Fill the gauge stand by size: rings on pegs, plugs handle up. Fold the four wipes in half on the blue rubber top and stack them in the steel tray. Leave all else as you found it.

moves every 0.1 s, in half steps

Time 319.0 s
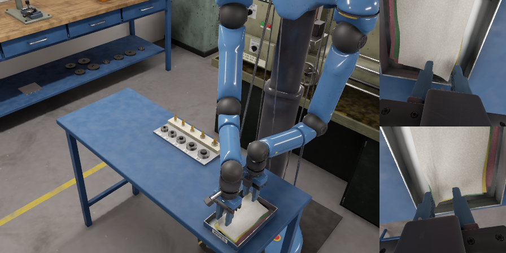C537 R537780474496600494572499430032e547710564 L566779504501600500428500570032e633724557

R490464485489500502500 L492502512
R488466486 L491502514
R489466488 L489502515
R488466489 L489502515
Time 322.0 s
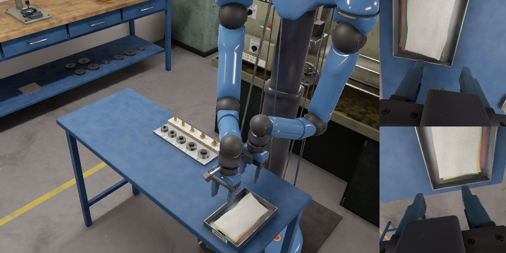C537 R534757479493599492571499430060e547714569 L563756507493599491429501570060e634724559

R497490537492512499500 L524478509487510509500
R495486552489516499500 L532468509481512511500
R494482566487520498500 L537462512479514513500
R495480576486524496500 L540462513478514514500
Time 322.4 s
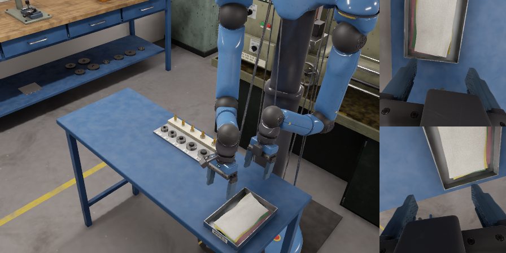C537 R532754490493599485562492422094e547719581 L569749508483597480435504576089e644725565

R493482580485526498500 L538464510476514513500
R492484579485526498500 L533466511479514510500
R492484579486526496500 L525476510485510507500
R492484579486526496500 L517488507491506505500
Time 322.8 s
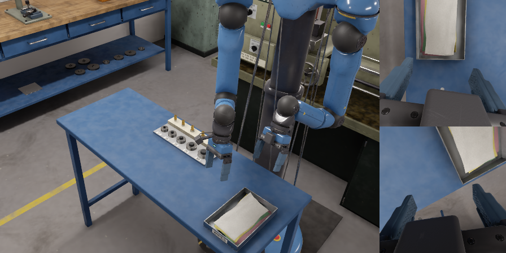C537 R530749507492596474545480413094e548724601 L577741510473591468442511581094e656725573

R492484579485526498500 L507496508
R492482579485526498500 L501500507498500501500
R490482580486526496500
R492484579487526498500
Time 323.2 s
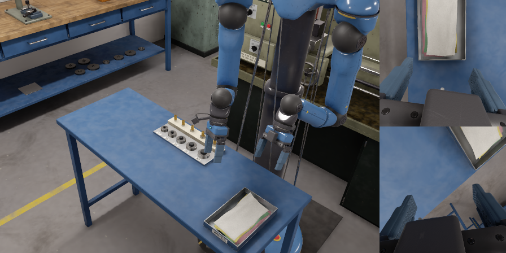C537 R527744524489593465526468409094e551725622 L578740510471590467443511581094e658724574

R494486569489524499500
R496490559489520499500
R497496542492514499500
R500500527496508498500
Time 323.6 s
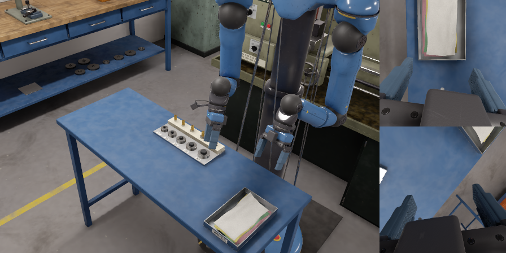C537 R525741537484590459511460409094e556722638 L578740510471590467443511581094e658724574

hold
R502504506
hold
hold
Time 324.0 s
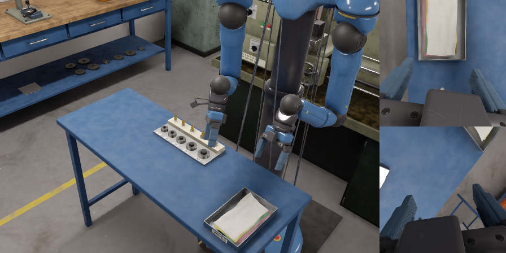C537 R525740538484590459510460409094e557722639 L578740510471590467443511581094e658724574

hold
hold
hold
R507508505 L499506508
R507510505 L498508510
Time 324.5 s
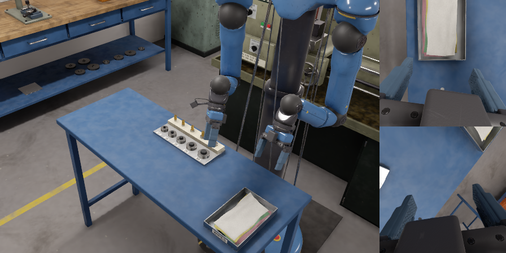C537 R525740538484590459510460409094e556722639 L578740510471590467443511581094e658724574

R505510506
hold
R504504505
hold
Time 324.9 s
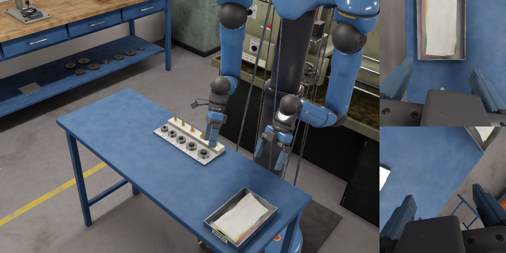C537 R525741538484590459510460409094e557721640 L578740510471590467443511581094e659724574

hold
hold
hold
hold
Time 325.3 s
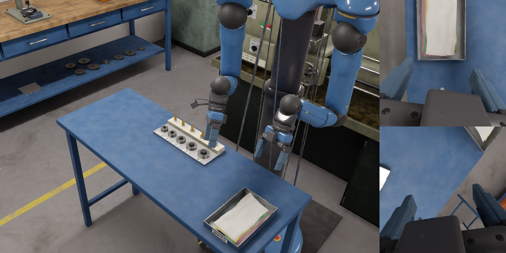C537 R525741538484590459510460409094e557721640 L578740510471590467443511581094e659724574

hold
hold
hold
hold
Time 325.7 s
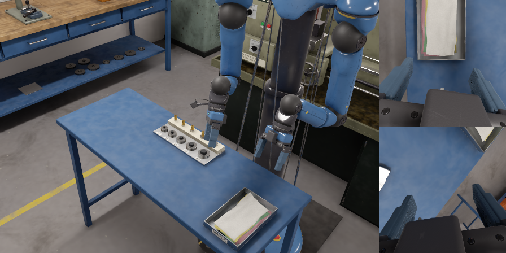C537 R525741538484590459510460409094e557721640 L578740510471590467443511581094e659724574

done
